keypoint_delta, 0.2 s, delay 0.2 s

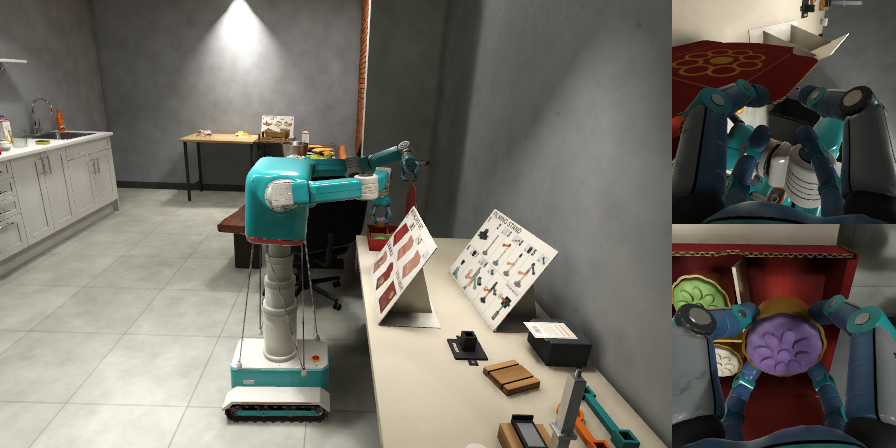R 226 601 1829, 1 100 1, 71 -1 71, 52, tips 0 -32 122, 32 0 123, 0 33 123, -33 0 123. L 363 401 1888, 0 42 -91, 71 -64 -29, 35, tips 0 24 123, 24 0 123, 0 -24 123, -24 0 123. Base. Camera 700, 1 32 95, 100 -3 0

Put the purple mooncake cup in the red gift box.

R500546503509499509489500487t500518493i473504489m496470487r530504487 L500500500503497499497503501t500500500i500500500m500500500r500500500 B500500500
